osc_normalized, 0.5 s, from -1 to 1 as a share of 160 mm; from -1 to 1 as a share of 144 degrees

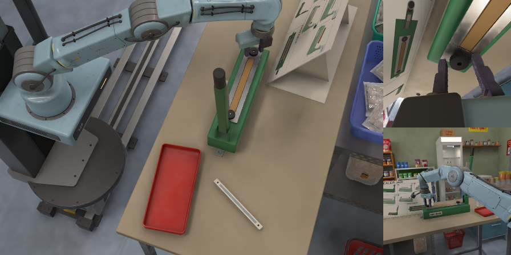R 674 319 93, 0 0 -100, -77 -63 0, 37. Base. Camera 823 -599 1329, -18 42 -89, 94 34 -3

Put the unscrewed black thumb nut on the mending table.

[0.012, -0.102, -0.001, 0.003, 0.000, -0.394, -0.02, 0.000, 0.000, 0.000]
